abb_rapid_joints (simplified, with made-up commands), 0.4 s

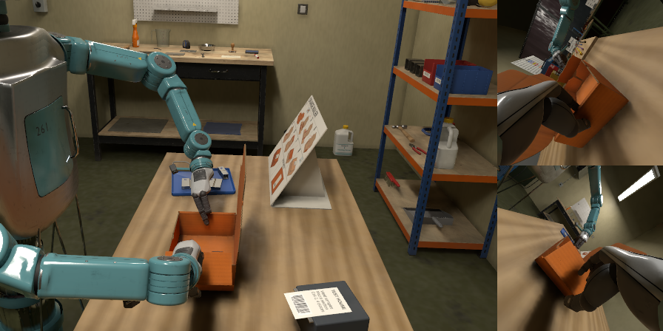R joints 36 40 -33 68 114 -71 -104, 495 -218 86, 23 45 -86, -8 89 44, 32, tips 15 15 124, 15 79 126, 6 43 74. L joints 82 37 -121 87 -7 12 59, 483 89 51, 26 -23 -94, -6 97 -26, 0, tips 15 -36 124, 17 -53 126, 7 -44 63. Torso joints 358. Base. Camera 596 -995 657, 0 93 -38, 100 2 4
T_ROB_R: MoveAbsJ [36.5,39.8,-33.2,68.5,114.0,-71.1,-103.8], v10, fine, tool0;
T_ROB_R: g_MoveTo 31.5;
T_ROB_R: Set_thumb [15.1,14.6,124.3];
T_ROB_R: Set_index [15.3,78.8,125.5];
T_ROB_R: Set_middle [6.2,43.5,74.4];
T_ROB_L: MoveAbsJ [82.5,36.9,-120.7,87.1,-6.9,12.5,59.3], v10, fine, tool0;
T_ROB_L: g_MoveTo 0.0;
T_ROB_L: Set_thumb [15.0,-35.6,123.8];
T_ROB_L: Set_index [16.8,-53.5,125.8];
T_ROB_L: Set_middle [6.6,-44.4,63.3];
Set_torso [357.5];
Set_base [0.0,0.0,0.0];

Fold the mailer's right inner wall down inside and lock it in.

T_ROB_R: MoveAbsJ [36.0,33.7,-31.3,63.0,118.0,-73.7,-109.3], v100, fine, tool0;
T_ROB_R: g_MoveTo 31.7;
T_ROB_R: Set_thumb [15.1,14.8,124.4];
T_ROB_R: Set_index [15.4,79.0,125.6];
T_ROB_R: Set_middle [6.2,43.5,74.8];
T_ROB_L: MoveAbsJ [82.4,37.0,-120.5,87.1,-6.9,12.6,59.3], v10, fine, tool0;
T_ROB_L: Set_thumb [19.5,-63.6,111.3];
T_ROB_L: Set_index [22.0,-24.3,110.1];
T_ROB_L: Set_middle [6.6,-44.5,63.2];
